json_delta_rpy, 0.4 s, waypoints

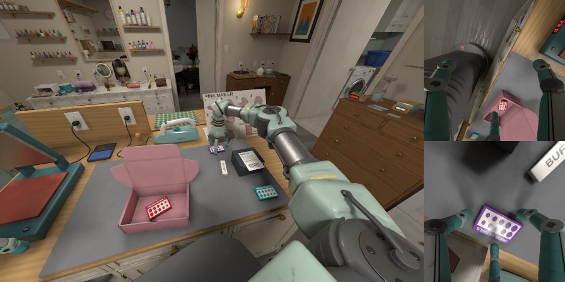R 625 -388 894, -1 0 -100, 23 97 0, 87, tips 0 -52 147, 45 26 146, -45 26 146. L 333 291 1108, 0 0 -100, 77 64 0, 142, tips 0 82 147, 71 -41 147, -71 -41 147. Base. Head -30 37. Camera 101 -43 1412, 69 -40 -61, -50 -87 0

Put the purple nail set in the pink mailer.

{"right": {"position": {"x": 0.0, "y": -0.2, "z": -6.6}, "rotation": {"roll": 0.0, "pitch": -0.1, "yaw": 0.0}, "grip": 0.58, "thumb": {"thumb_x": 0.0, "thumb_y": 4.0, "thumb_z": 0.0}, "index": {"index_x": -4.0, "index_y": -2.0, "index_z": 0.0}, "middle": {"middle_x": 4.0, "middle_y": -2.0, "middle_z": 0.0}}, "left": {"position": {"x": -0.4, "y": 0.2, "z": 0.1}, "rotation": {"roll": 0.0, "pitch": -0.1, "yaw": 0.0}, "thumb": {"thumb_x": 0.0, "thumb_y": 0.4, "thumb_z": -0.3}, "index": {"index_x": 0.4, "index_y": -0.1, "index_z": -0.1}, "middle": {"middle_x": -0.3, "middle_y": -0.2, "middle_z": -0.1}}}
